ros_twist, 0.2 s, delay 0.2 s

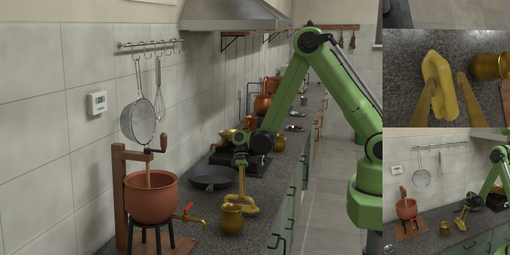R 576 116 79, -18 52 -84, 0 85 53, 40. Camera 206 1754 787, 34 -91 -24, -94 -34 0

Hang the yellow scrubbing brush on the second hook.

twist: {linear: {x: 0.001, y: -0.002, z: 0.000}, angular: {x: 0.00, y: 0.00, z: 0.00}}
gripper: {position: 0.000}
